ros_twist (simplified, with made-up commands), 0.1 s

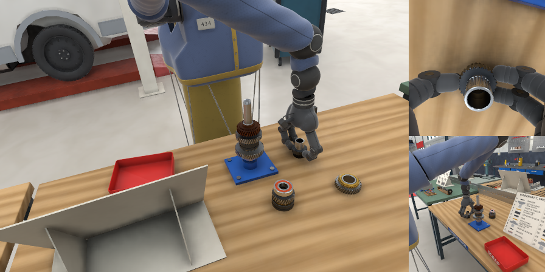R 611 113 17, 0 0 -100, -98 -18 0, 37, tips 0 -31 159, 15 28 159, -15 28 160. Base. Camera 1253 -279 631, -81 11 -58, 23 96 -13

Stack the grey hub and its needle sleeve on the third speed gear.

twist: {linear: {x: 0.019, y: 0.006, z: 0.139}, angular: {x: 0.00, y: 0.00, z: 0.00}}
gripper: {position: 0.022}
thumb: {thumb_x: 0.000, thumb_y: 0.000, thumb_z: 0.000}
index: {index_x: 0.000, index_y: 0.000, index_z: 0.000}
middle: {middle_x: 0.000, middle_y: 0.000, middle_z: 0.000}
cmd_vel: {linear: {x: 0.000, y: 0.000}, angular: {z: 0.00}}
